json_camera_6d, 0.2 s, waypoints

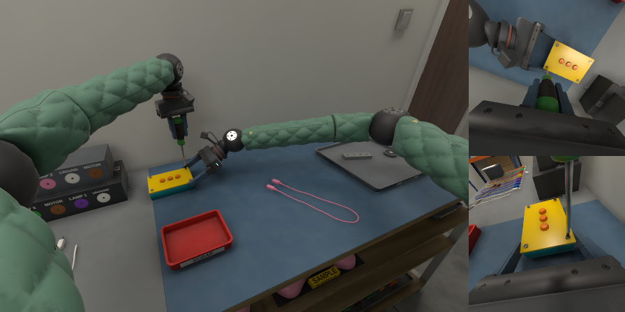R -166 68 791, -79 61 -4, -38 -45 80, 100. L -187 -77 744, 4 86 51, -83 31 -46, 29. Base. Camera 487, -4 -86 -51
{"right": {"position": [-0.166, 0.068, 0.791], "rotation": [-0.469, -0.654, -0.593, -0.385, -0.453, 0.804], "gripper": 0.100}, "left": {"position": [-0.187, -0.077, 0.744], "rotation": [0.557, 0.404, -0.725, -0.830, 0.311, -0.464], "gripper": 0.029}, "base": [0.000, 0.000, 0.000]}

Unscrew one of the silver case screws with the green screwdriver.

{"right": {"position": [-0.165, 0.068, 0.790], "rotation": [-0.468, -0.655, -0.593, -0.385, -0.453, 0.804], "gripper": 0.088}, "left": {"position": [-0.187, -0.076, 0.746], "rotation": [0.877, 0.215, -0.429, -0.479, 0.461, -0.747], "gripper": 0.011}, "base": [0.000, 0.000, 0.000]}
